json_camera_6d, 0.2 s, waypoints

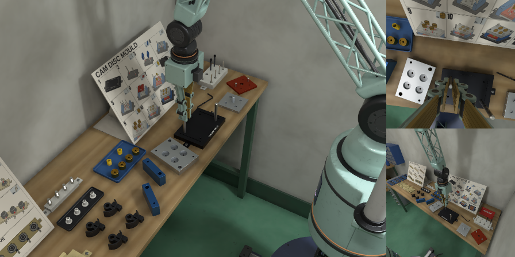R -30 -53 1551, -1 73 68, 51 -58 64, 11. Camera 1122, 1 -73 -68
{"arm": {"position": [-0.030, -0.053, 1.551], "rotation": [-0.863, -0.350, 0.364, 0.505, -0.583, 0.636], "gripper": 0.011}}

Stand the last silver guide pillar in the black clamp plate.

{"arm": {"position": [-0.030, -0.051, 1.553], "rotation": [-0.867, -0.346, 0.360, 0.499, -0.585, 0.639], "gripper": 0.022}}
